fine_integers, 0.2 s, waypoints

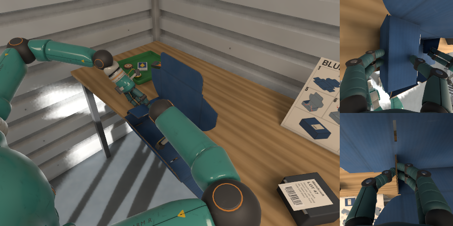R 586 -119 850, 46 -3 -89, 10 99 2, 0, tips 0 -7 145, 12 7 146, -12 7 146. L 584 118 888, 33 -53 -78, -9 -84 53, 55, tips 0 38 145, 12 -33 146, -12 -35 146. Base. Camera 198 -435 1424, 52 55 -65, 73 -69 0
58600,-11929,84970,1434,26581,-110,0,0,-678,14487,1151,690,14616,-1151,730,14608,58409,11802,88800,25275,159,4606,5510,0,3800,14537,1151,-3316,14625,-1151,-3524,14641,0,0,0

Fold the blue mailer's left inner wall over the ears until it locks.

58714,-12113,84406,1433,26737,-242,0,0,1398,13309,1152,-1014,13811,-1151,-1042,13752,58428,11241,87924,26843,-280,4963,2805,0,2151,14286,1152,-2371,14467,-1152,-2448,14472,25,-32,-1
